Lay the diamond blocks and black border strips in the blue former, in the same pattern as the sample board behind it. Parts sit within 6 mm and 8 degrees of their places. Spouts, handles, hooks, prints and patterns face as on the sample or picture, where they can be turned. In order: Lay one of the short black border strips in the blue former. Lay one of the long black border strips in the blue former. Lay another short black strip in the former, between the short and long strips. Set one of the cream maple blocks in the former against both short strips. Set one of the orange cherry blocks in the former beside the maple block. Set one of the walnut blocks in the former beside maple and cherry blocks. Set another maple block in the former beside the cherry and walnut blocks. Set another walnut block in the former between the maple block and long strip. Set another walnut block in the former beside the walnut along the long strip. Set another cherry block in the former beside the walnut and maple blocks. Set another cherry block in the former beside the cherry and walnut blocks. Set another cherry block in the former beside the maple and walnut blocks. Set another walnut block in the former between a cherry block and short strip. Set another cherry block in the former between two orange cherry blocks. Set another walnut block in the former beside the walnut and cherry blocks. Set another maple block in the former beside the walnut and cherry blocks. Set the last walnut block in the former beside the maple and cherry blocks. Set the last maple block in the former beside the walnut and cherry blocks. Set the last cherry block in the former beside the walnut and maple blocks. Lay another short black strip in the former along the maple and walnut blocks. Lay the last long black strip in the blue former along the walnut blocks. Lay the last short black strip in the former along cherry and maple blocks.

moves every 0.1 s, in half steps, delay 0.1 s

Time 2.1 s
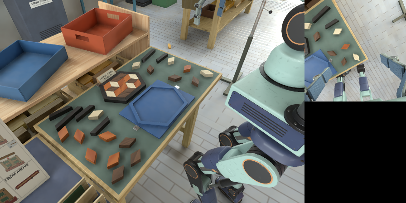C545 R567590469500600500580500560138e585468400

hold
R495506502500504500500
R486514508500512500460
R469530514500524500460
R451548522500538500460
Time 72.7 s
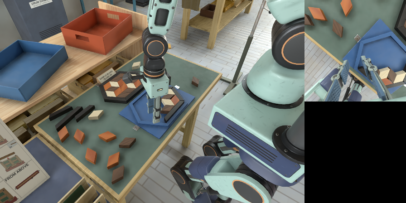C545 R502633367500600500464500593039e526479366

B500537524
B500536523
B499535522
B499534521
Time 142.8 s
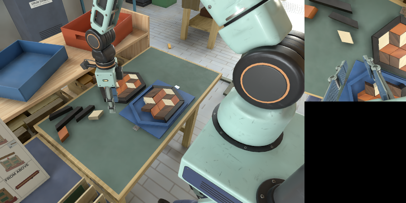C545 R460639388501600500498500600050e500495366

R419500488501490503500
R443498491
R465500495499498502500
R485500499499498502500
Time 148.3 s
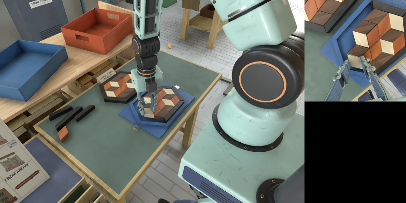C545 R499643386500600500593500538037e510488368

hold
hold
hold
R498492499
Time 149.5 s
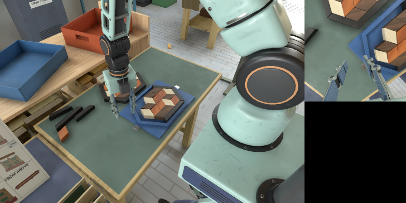C545 R471639378501600500590500543050e497489352

R382500466499492502500
R384502467501492503500
R382502466501492503500
R384500467500494500500
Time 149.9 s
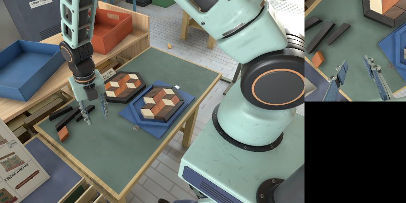C545 R446639370500600500587500549050e486496342

R389500471500494500500
R401500473499494502500
R417502475499494502500
R444500485
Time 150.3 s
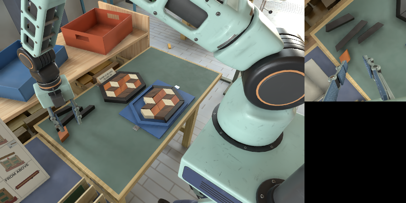C545 R424639364501600500585499553050e478506337

R465500491501498503500
R484500496
hold
hold
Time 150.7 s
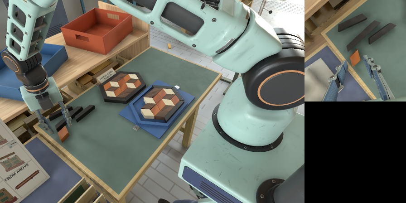C545 R419639363500600500584499554050e477508335

hold
hold
hold
R500510500
R499518497
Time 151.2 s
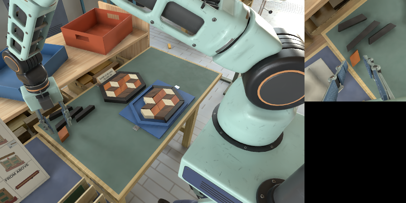C545 R420639363500600500584500554050e477509336

R499526497
R501530498
R500524500
R500516500
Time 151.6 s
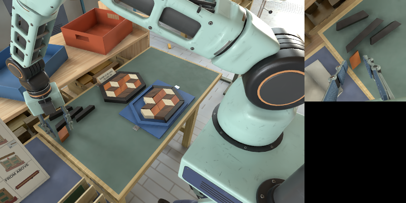C545 R420645362500600500584500554050e475512336

hold
hold
hold
R500500500500498500480
hold
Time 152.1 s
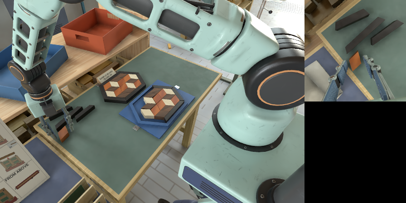C545 R420646362500600500584500554050e475513336

hold
hold
hold
hold
R500500500500500500496
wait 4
R500490500
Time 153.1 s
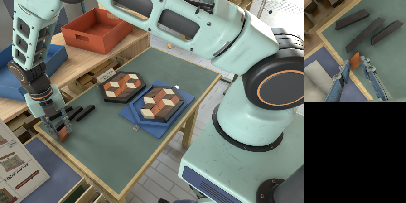C545 R420646362500600500584500554033e475513336

R499478502
R503462503
R511454504500502500500
R527458513
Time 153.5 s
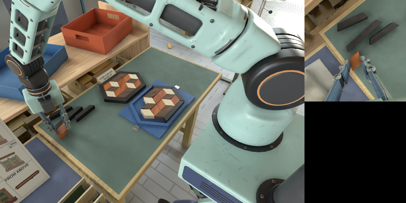C545 R420639363500600501584500554033e477507336

R545472523498504499500
R569488537498504499500
R588496544500506500500
R601500549501508498500
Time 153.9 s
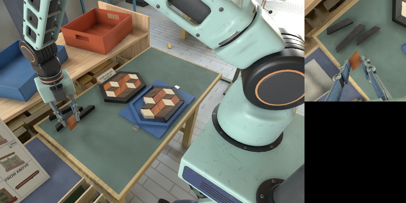C545 R435635370499600500586501551033e484498341

R604500552501508498500
R605500555501506498500
R604498554498506499500
R606498553499508497500
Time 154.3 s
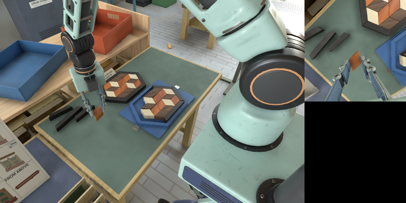C545 R457635382499600500589501546033e493491351

R604500552501508498500
R604502552501508498500
R602504552500506500500
R589508547500506500500
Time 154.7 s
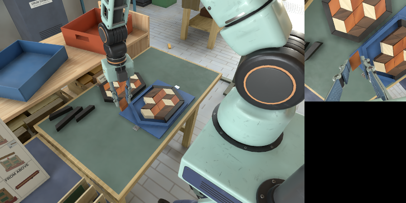C545 R480636393499600500591501541033e504488361

R574510537501506498500
R548510525
R530506516501502498500
R514504508
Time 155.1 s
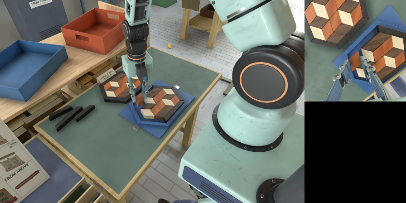C545 R492638399500600500592500538033e510488368

hold
R500500500
hold
hold
R499504502
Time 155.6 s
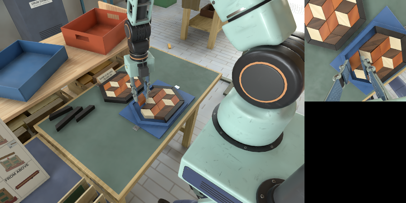C545 R493638400500600500592500538033e510488368

R499508502
R500512500
R501512498
R503512499
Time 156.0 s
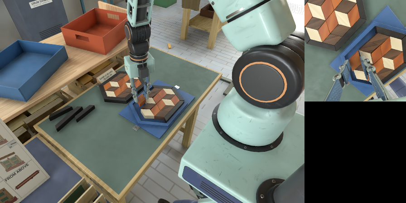C545 R493640400500600500592500538033e509490369

R507510498
R507510498
R505512498
R501510498
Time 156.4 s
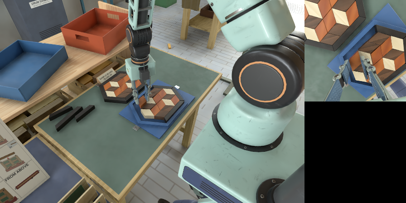C545 R494642400500600500592500538033e509491371

R498506499500500500510
R497502501499500502506
hold
R502500501500500500500
